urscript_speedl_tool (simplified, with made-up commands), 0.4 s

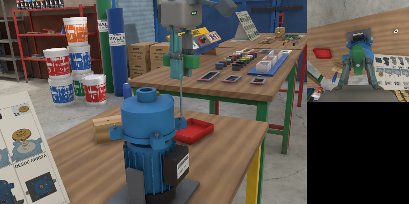R 50 123 570, -3 100 1, -62 -1 -78, 20. Base. Camera 451, -2 31 95, 100 5 0

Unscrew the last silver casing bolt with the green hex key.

speedl(in_tool([-0.076, -0.058, 0.007, 0.06, -0.02, 2.03]), a=5)
rq_move(226)
set_base([0.000, 0.000, 0.000])
